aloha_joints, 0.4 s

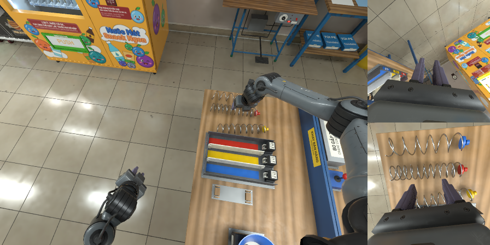R joints 40 59 -63 68 -51 -24 -64, 497 -538 130, 21 -16 -96, -52 -86 3, 65. L joints -1 24 -35 119 -24 -67 -11, 418 66 220, 52 -25 -82, 85 25 46, 24. Torso joints 667. Base. Camera 215 -31 940, 39 -22 -90, -49 -87 0
[-0.013, 0.427, -0.611, 2.071, -0.416, -1.173, -0.185, 0.25, 0.701, 1.034, -1.094, 1.193, -0.893, -0.416, -1.117, 0.69, 0.667, 0.000, 0.000, 0.000]

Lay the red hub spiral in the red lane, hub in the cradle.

[-0.014, 0.426, -0.609, 2.070, -0.420, -1.172, -0.185, 0.25, 0.774, 0.905, -1.116, 0.934, -0.911, -0.350, -1.241, 0.69, 0.667, 0.000, 0.000, 0.000]
